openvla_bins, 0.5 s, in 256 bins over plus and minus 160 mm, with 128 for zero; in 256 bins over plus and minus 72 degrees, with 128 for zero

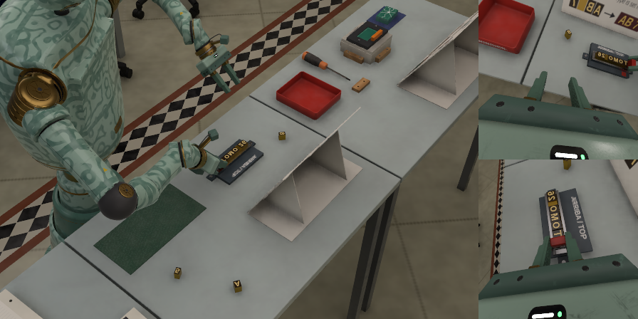R -61 6 1983, 47 9 88, 76 46 -45, 27. L -25 -239 2128, 58 78 22, -58 59 -56, 43. Base. Camera 1474, -1 -69 -72

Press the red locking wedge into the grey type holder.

128 128 129 128 128 128 0 128 128 128 128 128 128 100 128 128 128
